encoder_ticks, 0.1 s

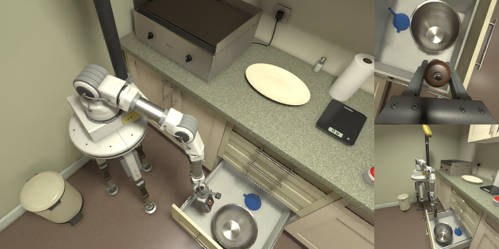R joints -34 103 -11 67 -27 -13 -138, 502 228 316, 34 16 -93, 41 -91 -1, 43. Torso joints 348. Camera 657 -113 1560, -43 38 -82, 62 78 4
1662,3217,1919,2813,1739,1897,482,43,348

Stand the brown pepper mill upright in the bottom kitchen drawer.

1662,3220,1920,2809,1740,1899,481,34,322
